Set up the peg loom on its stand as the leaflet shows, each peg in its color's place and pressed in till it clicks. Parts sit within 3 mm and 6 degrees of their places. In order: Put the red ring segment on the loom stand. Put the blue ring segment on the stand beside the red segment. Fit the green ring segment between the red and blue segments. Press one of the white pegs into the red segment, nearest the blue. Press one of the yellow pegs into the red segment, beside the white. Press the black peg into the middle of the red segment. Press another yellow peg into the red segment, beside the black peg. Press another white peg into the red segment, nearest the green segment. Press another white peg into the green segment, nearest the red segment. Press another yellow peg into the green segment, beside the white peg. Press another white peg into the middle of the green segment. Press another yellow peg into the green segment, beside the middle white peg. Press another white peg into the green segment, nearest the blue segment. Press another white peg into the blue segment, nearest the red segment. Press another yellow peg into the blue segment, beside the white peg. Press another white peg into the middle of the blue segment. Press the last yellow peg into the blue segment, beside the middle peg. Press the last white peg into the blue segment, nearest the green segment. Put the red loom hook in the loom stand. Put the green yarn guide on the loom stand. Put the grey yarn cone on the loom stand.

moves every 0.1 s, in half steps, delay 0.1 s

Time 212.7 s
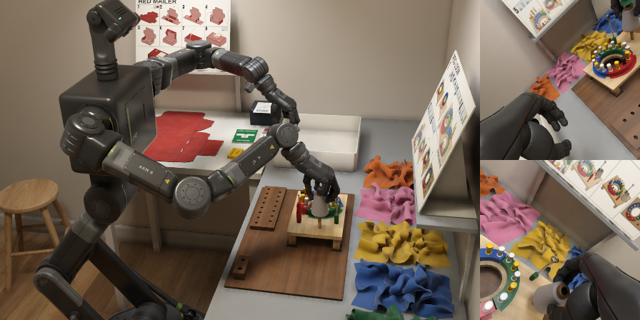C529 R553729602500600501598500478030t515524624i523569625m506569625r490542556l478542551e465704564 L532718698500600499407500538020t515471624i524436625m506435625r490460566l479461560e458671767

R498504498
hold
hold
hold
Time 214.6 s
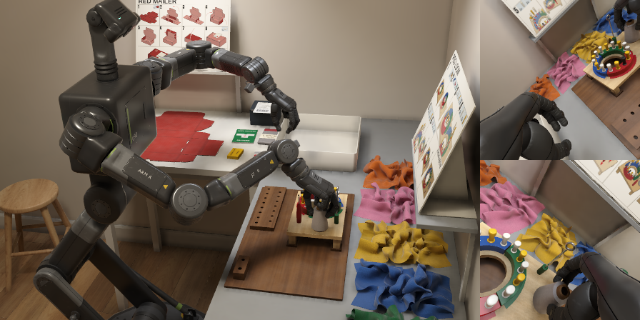C529 R553741602500600501598500478031t515523624i523570626m506569625r490542556l478542551e463709565 L532718698500600499407500538020t515471624i524436625m506435625r490460566l479461560e458671767

Rt500498500i500502499m500502499
R498496498t500498500i500503500m500503500
R498486498t500492500i500508500m500508500r500499504l500499503
R498472498t500494500
R498454498r500497505l501498506
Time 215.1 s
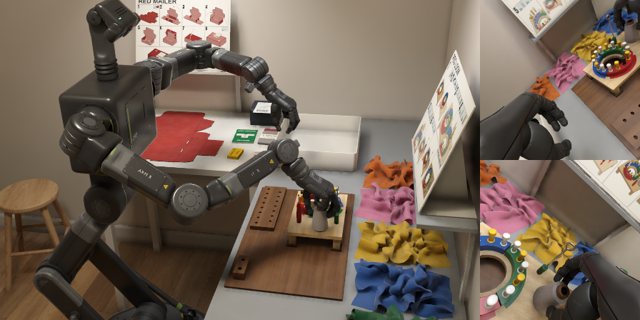C529 R553741602500600501598500478040t515519624i524574626m506574625r490542557l478541551e463709565 L532718698500600499407500538020t515471624i524436625m506435625r490460566l479461560e458671767

R496442499r500499505
R482436502r500500504l500500503e512474489
R464440506r500501503l500500502
R435450512r500500502l500500502
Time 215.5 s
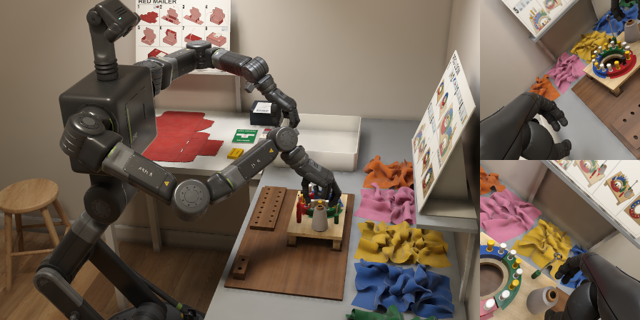C529 R552730602500600501598500478049t515515624i524579626m506579625r490540563l479540557e464705564 L532718698500600499407500538020t515471624i524436625m506435625r490460566l479461560e458671767

R412462517r500500502
R396474521e482508463
R394484521e482504463
R402494519e483510477
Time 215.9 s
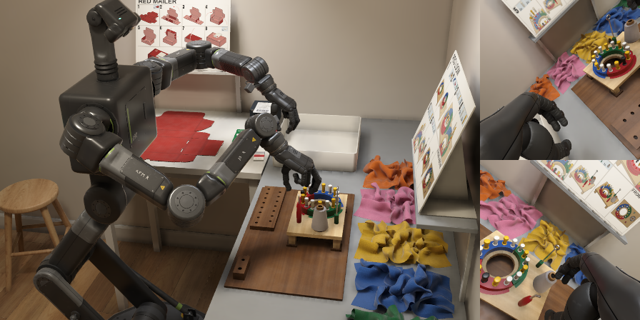C529 R536722605501600501598499478049t515515624i524579626m506579625r490540566l479540559e461707557 L532718698500600499407500538020t515471624i524436625m506435625r490460566l479461560e458671767

R414504519
R436514514
R457518509
R476514503
